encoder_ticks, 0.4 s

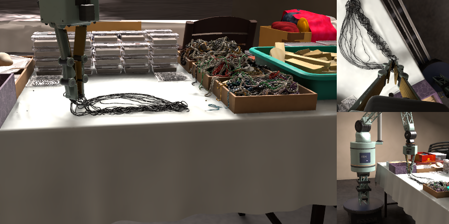R joints -26 52 110 0 18 66, 682 319 786, 0 0 -100, -65 -76 0, 10. Torso joints 167. Camera 731 -711 1052, 17 94 -31, 98 -17 1
1751,2641,3301,2049,2252,2801,10,167

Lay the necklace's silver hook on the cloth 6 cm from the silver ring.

1752,2639,3301,2044,2254,2801,5,167
